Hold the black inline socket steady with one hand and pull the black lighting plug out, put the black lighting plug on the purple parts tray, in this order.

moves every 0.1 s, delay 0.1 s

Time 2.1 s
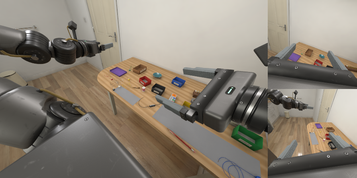C541 R527537301449532580573467560110e622526249 L458534389544509590590500456110e382495294 E542542

hold
B500500504
B501500513
B502500527
L498500500 B504500541
B505500553
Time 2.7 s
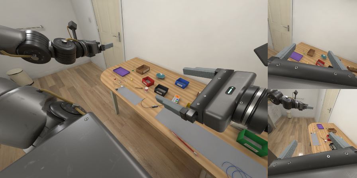C541 R527537301449531580573467560110e622526247 L458534389543509590590500456110e382495296 E542542

R498500501 L498500500 B505500563
B506500570
B507500575
L499500499 B507500578
B506501579
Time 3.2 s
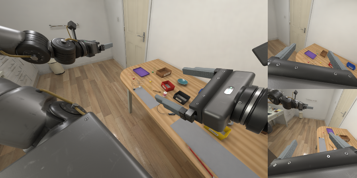C541 R527537301449532580573467560110e622526245 L457534389544509590590500456110e383495296 E542542

B506501576
B506500570
B506500562
B505500554
B504500542
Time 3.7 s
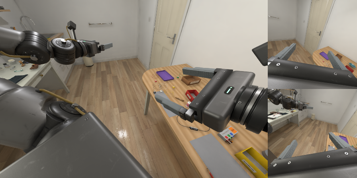C541 R527537301449532580573467560110e622526247 L457534389544509589590500456110e383495295 E542542

R501500499 L501499500 B502500529
L502499500 B501500515
L503499500 B504500504
R502500499 B514500499
B528500497
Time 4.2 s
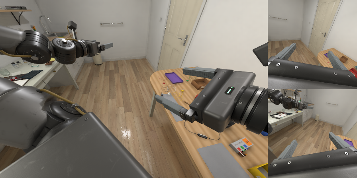C541 R527537301449532580573467560110e622526250 L458534389544509590590500456110e382495294 E542542

B541500497
B552500497
B560500497
B563500496
B564500496
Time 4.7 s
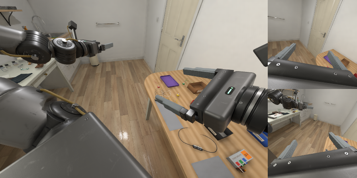C541 R527537301449532580573467560110e619526247 L458534389544509590590500456110e379495291 E542542

B560500496
B555500496
B544500496
B532500497
B517500499
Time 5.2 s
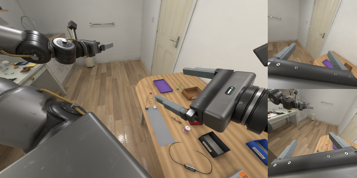C542 R527538301449532580573467560110e620526247 L458534389543510590590500456110e380494292 E542542

hold
hold
hold
hold
hold
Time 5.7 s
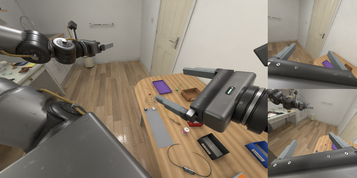C541 R527537301449532580573467560110e622526250 L458534389544509590590500456110e382495294 E542542

hold
hold
hold
hold
hold
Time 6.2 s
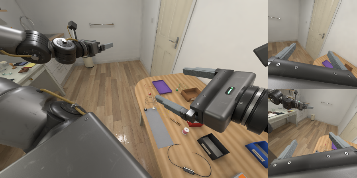C541 R527537301449532580573467560110e622526249 L458534389544509590590500456110e382495294 E542542

E498501
E484505
E456513
E422524
E390534
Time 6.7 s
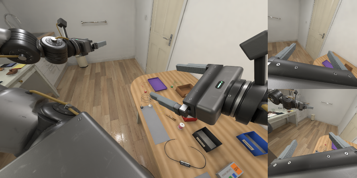C543 R520537303442532575567467566110e619525261 L443533385535509593594500465110e376494283 E536543

E367541
E358544
E362543
E379537
E410528
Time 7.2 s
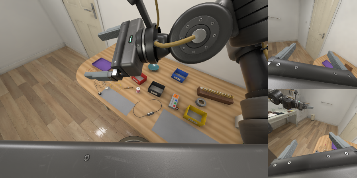C555 R470533303407532521510467594110e573522333 L358530317468509594595500532110e371490196 E497556

E446516
hold
hold
hold
hold
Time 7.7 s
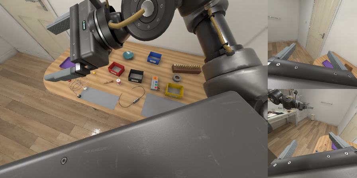C559 R454532294405532498486467593110e547520349 L342528281446509584584500554110e384489167 E483560

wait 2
R502502501500500499460 L499507501501500497460e492511497
R504504502500499499460e510499501 L498517503501501494460e483521495
R506506503500499498460e515499502 L498530507502502489460e474528499
R507508504500499498460e517501503 L499539511502502486460
R510511505500498497460e517506503 L504549518502503483464
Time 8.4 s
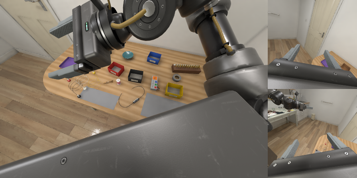C559 R454533295405533497486467593098e549520349 L341532282447511584584495554083e379495165 E482560

R512514507500498496464e523504503 L510553523502505482500
R514516508499497495500e538491498 L517553527501506482500
R515518508499497495500e551474491 L522550529501507483500
R518519508500497494500e557460483 L528546530500508484500
R520520509500496494500e553456475 L533543531499509485500
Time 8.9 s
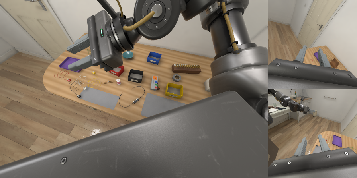C560 R460540298408539493480469593040e565517349 L347559293460524588582467546040e361512175 E483560

R519521509499496494500e546452470 L537539532498510486500
R518522509499496494500e533448464 L539536532498510487500
R517521508499497494500e519444459 L541531531498510489500
R517519508500497495500e506448460 L541527528498510490500
R517519509500497495500e502467473 L544523526498511491500
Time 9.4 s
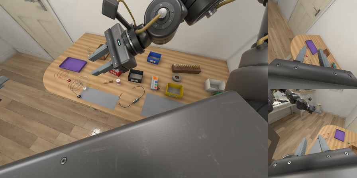C560 R468550301413547488472471592040e583493334 L362576307479532592580451535040e348532190 E483560

R518521510500497495500e504489490 L548522527498512492500
R518524509499497494500e507505502 L553520527497513493500
R518525509499497494500e508509505 L555518527497513493500
R518525507499497494500e509513508 L557515523497513494500
R517524505500497494500e511518511 L558514520497514495500
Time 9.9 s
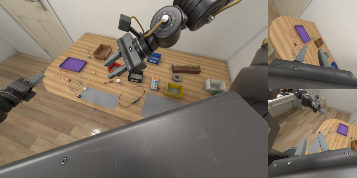C560 R477561306418555484465475590040e585487328 L388588321504537593577440521040e343559207 E483560

R517524504500497494500e513523513 L559512517497514497500
R517525505500497494500e513526513 L560511516496515498500e509528553
R517526506499497494500e513526513 L562509513496515499500e511522555
R516525506500497494500e511526512 L561508510497515500500e514518555
R516526505500497494500e510527511 L563508506497516500500
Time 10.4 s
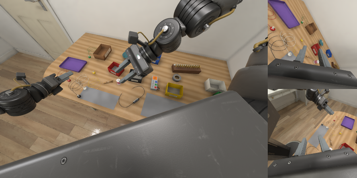C560 R486573308425563479458479588040e591498334 L417594330527541587577437506040e347577232 E483560

R515525504500497494500e508526510 L562507504497516501500
R515525503499497494500e507522509 L563507500497516503500
R515526503500497494500 L563507497497517504500
R514527503500497494500 L562507493497517506500
R514526503500497494500e502520507 L561508490497518507500
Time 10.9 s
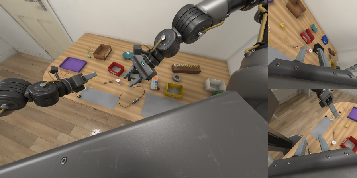C559 R492584310432569475452484586040e596509339 L444597331546546576578439490040e357583258 E483560

R514527502499497494500e503522508 L558509486498518508500
R514527502500497495500 L556511484499518509500
R513527501500497494500 L552511482500517511500
R512527500500497494500 L547512480500517512500
R512527500500497494500e499520507 L541513479500517512500
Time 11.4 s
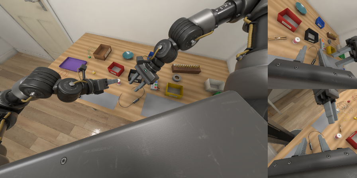C560 R499599311441575472446489584040e596518342 L475602324560556558580450466040e374581283 E483560

R511527500500497494500e499522506 L537515478501516513500e538482537
R510525500500497495500e496517506 L532516478502515513500e536474535
R509523500500497495500 L528517479503515514500e536469533
R508521499500498495500 L522518479503515515500e537469529
R507519499500498496500 L518518481504514515500e539468526
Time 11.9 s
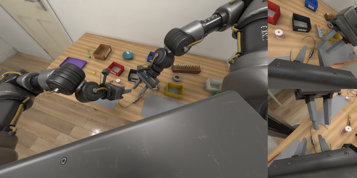C560 R504610311449580469442494581040e594526345 L491609315560566545577466446040e393571301 E483560

R506517499500498496500 L514518483504513514500e538466521
R506515499500498497500e497512503 L511519485505512514500e537473519
R504512499500499497500e500513503 L507517487504511513500e534477514
R504510499500499498500e501514502 L504514490504509511500e531478511
R503507500500499498500e500509502 L502510493503507509500e525481508
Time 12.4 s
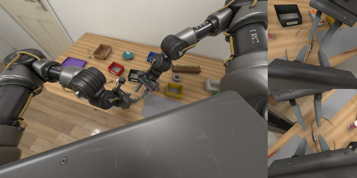C559 R507619311455583467438498579040e592531347 L499618307552577537568489428040e411558311 E483560

R502506500 L501508495503505506500e518490504
R500503500
L500502499
L500500500500500501500
hold
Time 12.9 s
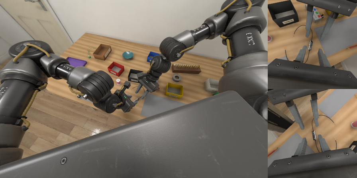C559 R508622311457584466438500578040e592534347 L500622304547581537562500422040e418553313 E483560

hold
R498508499500500500494 L501507503500500500494
R495516499 L503515506
R494524499500500499500 L503523507
R494525499 L503525507
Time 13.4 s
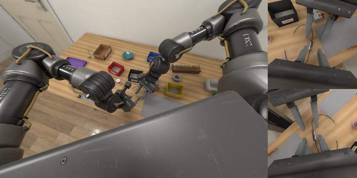C559 R508624311457584466438500578039e590537349 L500624305546581537562501422036e418557313 E482560

R496524499 L502524505
R498520499 L501520502
R499515500 L501515500
R500511500 L500511500
R500506500 L500506500
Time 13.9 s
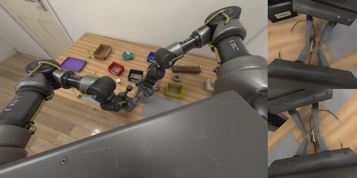C559 R506635311458584466438500578034e587545350 L502635307546581537562500422034e414571310 E483560

hold
hold
R500499500500500500466
hold
hold
hold
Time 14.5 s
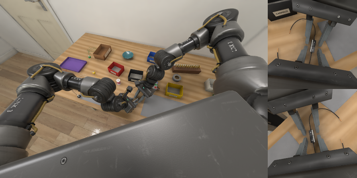C559 R506637311458584466438500578034e587547350 L502637307546581537562500422034e413573309 E483560

hold
hold
L500500500499500500466
hold
hold
hold
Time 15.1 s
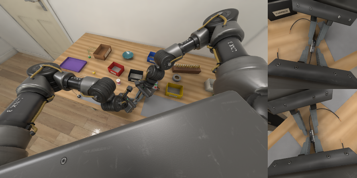C559 R506637311458584466438500578015e587547350 L502637307546581536562500422026e413573309 E483560

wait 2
L499499499
L497499497
L495499495
R501501500 L493500494
L490500492500500500500
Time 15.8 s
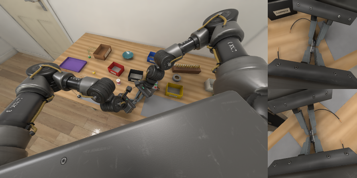C559 R505637310457584465437500578015e587547350 L501637307546581536562500422015e413573309 E483560

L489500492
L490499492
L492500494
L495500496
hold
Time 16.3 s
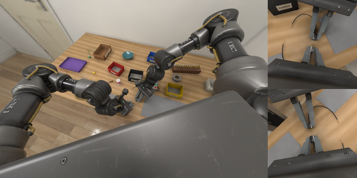C559 R506637311458584466438500578015e587547350 L497637303546581536562500422015e409573308 E483560

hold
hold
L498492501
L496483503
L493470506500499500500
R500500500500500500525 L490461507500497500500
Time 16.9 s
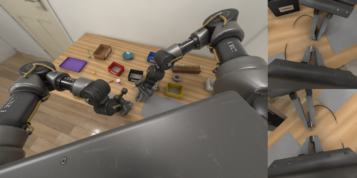C559 R506637310458584466438500578015e587547350 L496635303546581536562500422015e409569309 E483560

L488451509500496500500e502430509
L486447510499494501500e502423503
Re499496499 L484444513499493501500e496425496
R500498500 L481445515499492501500e486434488
R500493500 L476449519500491500500e473445481
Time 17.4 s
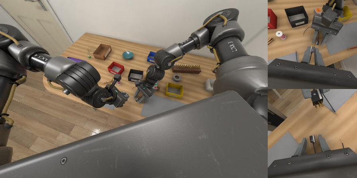C560 R506637311458584466438500578040e587546350 L489611308543581539568500427015e409538311 E483560

R501487501 L469455523500490500500e463459476
R503476504500502500500 L463464528499490500500e456473472
R505467507500503500500 L458472532499490500500
R509461513500506500500 L455482535500489500500
R512458518500508499500 L452490537500488500500
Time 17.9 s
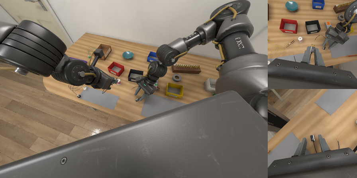C559 R507629312457584467439500579040e590539349 L474591320536582545579499438015e392520299 E483560

R514460523499509499500 L451496538500488501500
R515467524499509499500e529474483 L452499538499488501500
R514474523500507500500 L451500538500487501500
R513481520500505500500 L451500537500487500500
R510488515500503499500 L451500536500487500500
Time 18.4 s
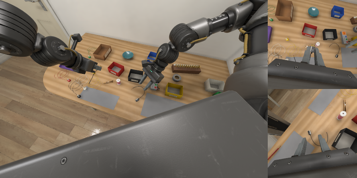C559 R514611322453584473451501587040e603526341 L451588338526583550590499455015e375524289 E483560

R507492511 L450500537500487500500e487505488
R503496506500501500500 L450500538500487501500e491502491
R501498503 L451500537500488501500
L451499537500488501500
L452499537500488500500
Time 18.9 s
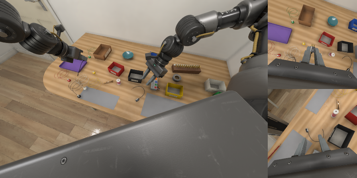C559 R517607327453584474454501589040e608524338 L427588356515583554597499475015e368527283 E483560

L452499537500488500500
L452500537500488501500
L452500537500489501500
L452500537500490501500
L452500537500490501500
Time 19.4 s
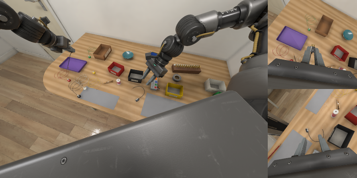C559 R517607327453584474454501589040e608524338 L404588374504584554600499494015e369529285 E483560

L453502537500491501500
L455505535500491501500
L459509532501493501500
L467514526501494501500
L476519519501496500500
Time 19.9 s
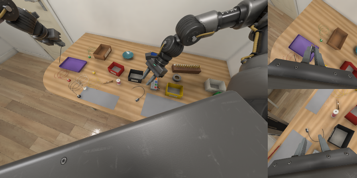C559 R517607327453584474454501589040e608524338 L383590390496584553600499508015e378531293 E483560

L488519512501497500500
L496516506
L500509502500499501500
hold
L501500500
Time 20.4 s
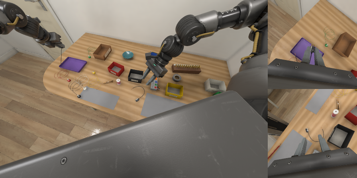C560 R517607327453584474454501589040e608524338 L374598396493584554599500513015e383536298 E483560

hold
hold
hold
hold
hold
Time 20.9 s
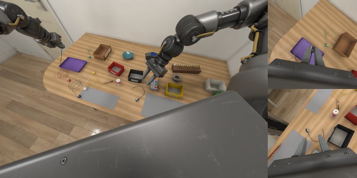C559 R517607327453584474454501589040e608524338 L374598397493584554599500513015e383536298 E483560

hold
hold
hold
hold
hold
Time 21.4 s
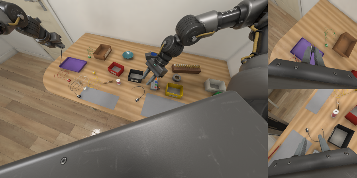C559 R517607327453584474454501589040e608524338 L375598397493584554599500513015e383536298 E483560

L500507500
L500517501
L500530502
L500538502
L500543502
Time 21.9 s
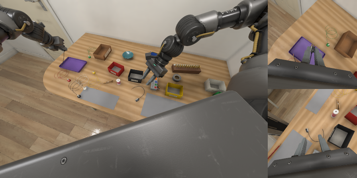C559 R517607327453584474454501589040e608524338 L375604397493584554599500513015e383540299 E483560

L500543501
L500540501
L500537501
L500532501
L500528500
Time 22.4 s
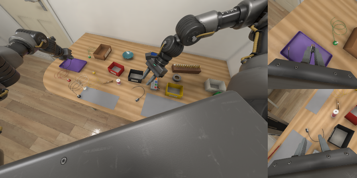C559 R517607327453584474454501589040e608524338 L375625398493584554599500513015e385552300 E483560

L500522500
L500518499
L500513500
L500509500
hold
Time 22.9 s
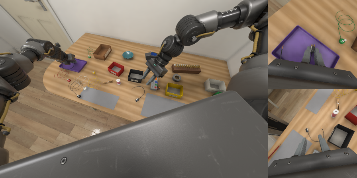C559 R517607327453584474454501589040e608524338 L375634398493584554599500513015e388559301 E483560

L500502499
hold
hold
L500500500
L500500500500500500515
hold
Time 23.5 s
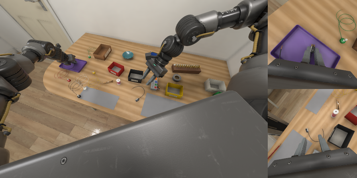C559 R517607327453584474454501589040e608524338 L375636398493584554599500513015e388560301 E483560

hold
hold
L500498500
L500492500
L500482499
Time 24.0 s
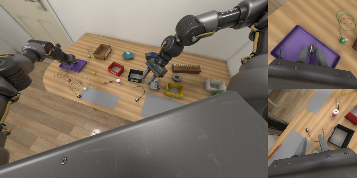C559 R517607327453584474454501589040e608524338 L375635398493584554599500513030e388560301 E483560

L501469495
L501459491
R500500499 L501452487
Re500499500 L502450484e478465484
L502455484
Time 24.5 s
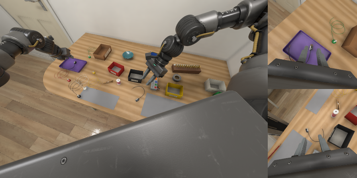C559 R517607327453584474454501589040e608524338 L375618394493584554599500513030e380550297 E483560

L502464485
L501474489
L501483493
L501491497
hold
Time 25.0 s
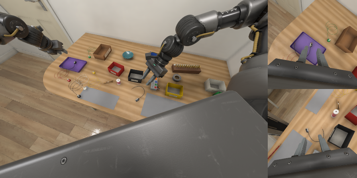C559 R517607327453584474454501589040e608524338 L376604389493584554599500513030e373539291 E483560

L500499499
hold
hold
L500500500
hold
hold
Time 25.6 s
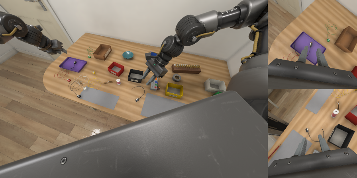C559 R517607327453584474454501589040e608524338 L376603388493584554599500513030e373539290 E483560

hold
hold
hold
hold
hold
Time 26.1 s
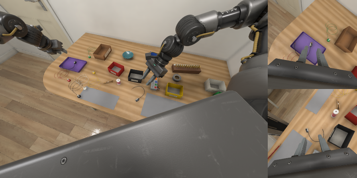C559 R517607327453584474454501589040e608524338 L376603388493584554599500513030e373539291 E483560

done
